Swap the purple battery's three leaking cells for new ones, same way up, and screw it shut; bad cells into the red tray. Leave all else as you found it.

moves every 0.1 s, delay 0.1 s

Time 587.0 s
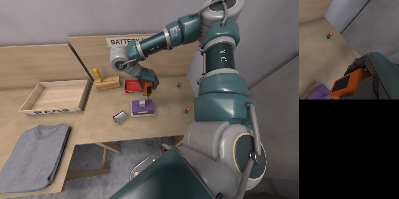C557 R498605341500600499595500532036t512520624i522570625m504571625r488572622l472566609e549530335 E465556

Rt504543483i498479493
hold
hold
R500504498
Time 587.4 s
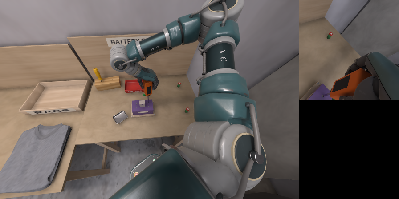C557 R498605341500600499595500532036t512520624i520570625m504571625r488572622l472566609e549529335 E465556

hold
hold
Rt505543483i500478493
hold
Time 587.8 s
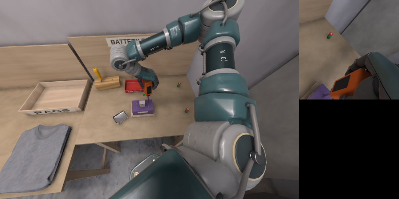C557 R498605341500600499595500533036t513520624i521570625m504571625r488572622l472566609e549529335 E465556

hold
hold
hold
hold
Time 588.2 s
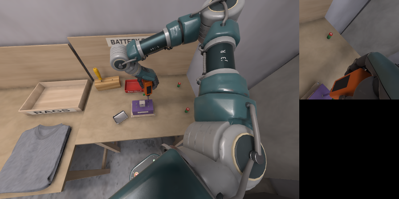C557 R498605341500600499595500533036t513520624i521570625m504571625r488571621l472566609e549529335 E465556

hold
Rt505543483r500494499
hold
hold
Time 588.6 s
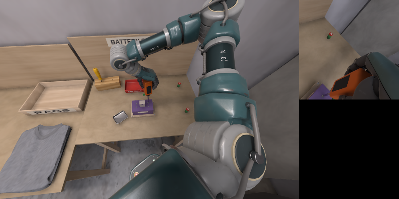C557 R498605341500600499595500533036t514520624i521570625m504571625r487571621l472566609e549529335 E465556

hold
hold
R500504497
hold
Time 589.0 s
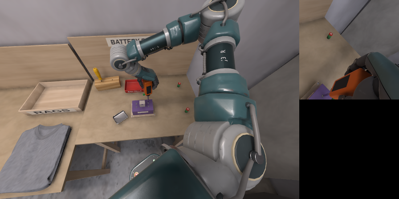C557 R498605341500600499595500533036t514520624i521570625m504571625r487571621l472566609e549529335 E465556

hold
hold
hold
R500505498
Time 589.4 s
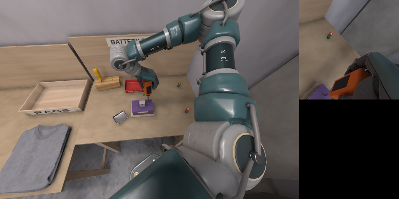C557 R498605341500600499595500532036t514520624i521570625m504571625r487571621l472566609e549529335 E465556

hold
hold
hold
Rt505543483r501494499
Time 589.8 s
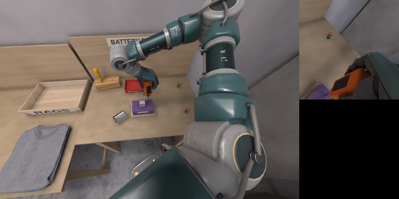C557 R498605341500600499595500533036t514520624i521570625m504571625r487571621l472566609e549529335 E465556

R500502498
R500497498
R500492498
R500489497
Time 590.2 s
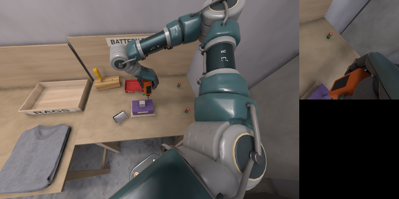C557 R498604340501600498595500532036t516520624i521570625m504570625r488570622l472566609e549529335 E465556

R500490494
R501494488
R501499483500500499500
R501503483
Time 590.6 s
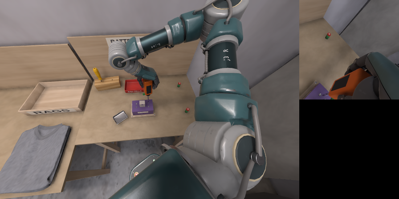C557 R498601337501600498595500533036t516520624i521570625m504570625r488570622l472566609e550528334 E465556

R500505486
R500503492
hold
hold
